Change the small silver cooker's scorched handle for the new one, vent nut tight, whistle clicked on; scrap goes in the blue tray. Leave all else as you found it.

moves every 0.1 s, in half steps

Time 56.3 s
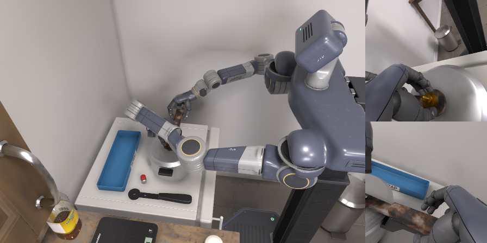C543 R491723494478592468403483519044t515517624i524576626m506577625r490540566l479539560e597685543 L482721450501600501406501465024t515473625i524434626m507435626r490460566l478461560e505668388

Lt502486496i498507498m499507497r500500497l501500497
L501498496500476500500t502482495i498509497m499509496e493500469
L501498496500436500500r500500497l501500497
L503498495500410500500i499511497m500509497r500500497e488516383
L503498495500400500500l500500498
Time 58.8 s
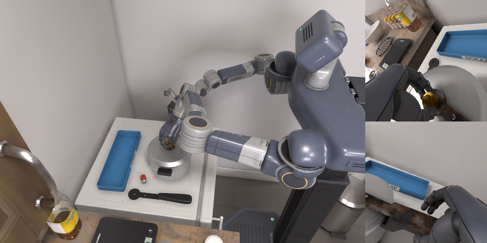C543 R491723494478592468403483519044t515517624i524576626m506577625r490540566l479539560e597685543 L482721450499600501561500580021t513472624i524436625m506436626r490458556l478459551e508654396

L504498499499402498500
L504498499499434498500
L505498496501474498500
hold
L503498497
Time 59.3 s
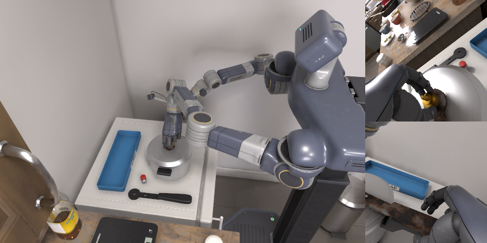C543 R491723494478592468403483519044t515517624i524576626m506577625r490540566l479539560e597685544 L482721450499600501516500599021t515472625i524436625m506437626r490457556l478459551e512658405

hold
Lt503484495i498508497m500507497
Lt501493499i499503499m500503499
L503498497500502500500t500501500i500499500m500499500
Lt500502500i500499500m500498500
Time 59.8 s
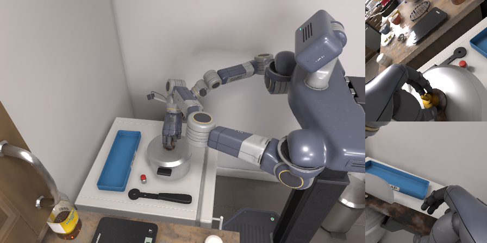C543 R491723494478592468403483519044t515517624i524576626m506577625r490540566l479539560e597685544 L482721451500600500517500599022t515473625i524435625m506436626r490457556l478459551e512658406

Lt500503500i500498500m500497500
Lt500504500i500496500m500496500
L503498497500504500500t500506500i500493500m500493500r500501502l500500502
L501498498500536500500t500504500i500495500r500502506l500501503
L501500498500576500500r500501505l501502506e479472452
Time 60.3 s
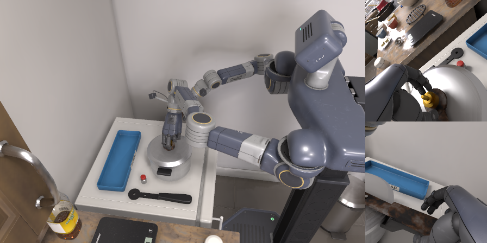C543 R491723494478592468403483519044t515517624i524576626m506577625r490540566l479539560e597685543 L482720451500600500529500596037t515479625i524427625m506428626r490459559l478459553e511657403

L501500498500598500500
L503498495500604500500r500500502l500500503e476464428
L503498497502606499500r500500502l500500502
L501498498500606500500r500500502e484466411
L502498499500604500500r500500502
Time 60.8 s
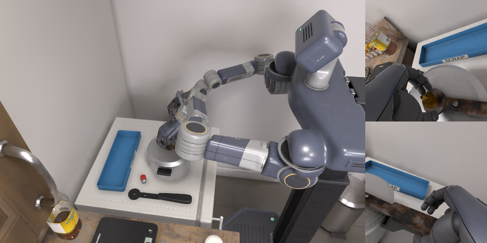C543 R491723494478592468403483519044t515517624i524576626m506577625r490540566l479539560e597685543 L482720450500600500596500528038t515480625i524427625m506427626r490459564l478461558e505647382

L504500499500604500500l501500501e493482402
L503500497502606499500
L501498498502604499500r500501501e503500407
L501498498502590499500e508490431
L499498498502574499500r500501501
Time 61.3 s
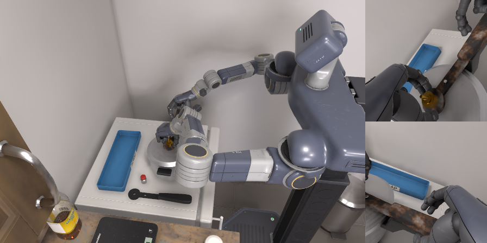C543 R491723494478592468403483519044t515517624i524576626m506577625r490540566l479539560e597685543 L482721450500600499578499437038t515480625i524427625m506427626r490460566l479461559e505644358

L500498500502566499500e504514463
L500498500502562499500
L499498498502562501500
L499500498502562501500e497584476
L499498498501566502500e498606492
